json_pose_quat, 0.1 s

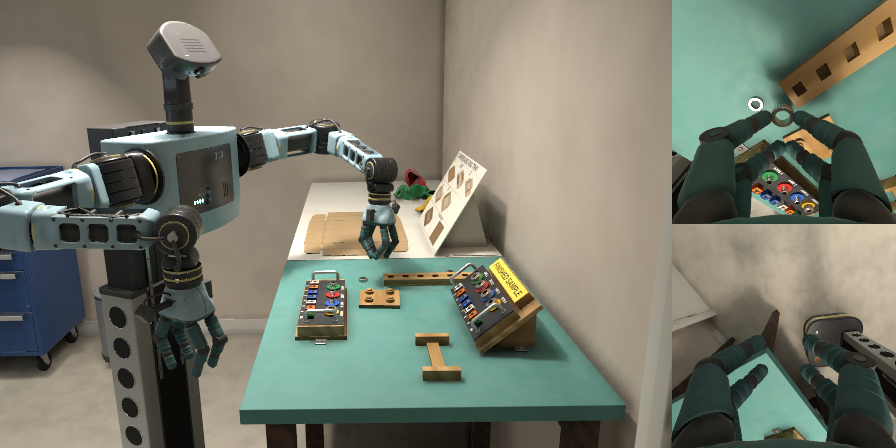R 364 -389 112, 0 0 -100, -99 11 0, 38, tips 18 -27 131, 19 27 131, -19 26 131, -19 -26 131. L 413 305 89, -2 -9 -100, 97 -23 0, 21, tips 19 17 131, 19 -20 131, -19 -5 130, -19 9 130. Base. Camera 951 -1045 561, -42 87 -26, 90 43 -3
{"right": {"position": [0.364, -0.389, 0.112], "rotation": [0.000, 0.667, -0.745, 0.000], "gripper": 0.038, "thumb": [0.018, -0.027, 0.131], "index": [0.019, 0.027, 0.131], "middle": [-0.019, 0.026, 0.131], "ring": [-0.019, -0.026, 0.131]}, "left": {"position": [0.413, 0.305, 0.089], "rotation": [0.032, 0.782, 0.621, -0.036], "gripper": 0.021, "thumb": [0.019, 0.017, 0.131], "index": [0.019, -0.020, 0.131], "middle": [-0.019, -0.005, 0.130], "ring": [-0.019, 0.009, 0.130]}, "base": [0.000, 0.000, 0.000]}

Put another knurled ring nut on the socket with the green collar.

{"right": {"rotation": [-0.001, 0.667, -0.745, 0.000], "index": [0.019, 0.028, 0.131], "middle": [-0.019, 0.027, 0.131]}, "left": {"position": [0.406, 0.257, 0.089], "rotation": [0.042, 0.629, 0.776, -0.030], "gripper": 0.006, "thumb": [0.019, 0.014, 0.130], "index": [0.019, -0.015, 0.129], "middle": [-0.019, -0.004, 0.129], "ring": [-0.019, 0.007, 0.129]}}
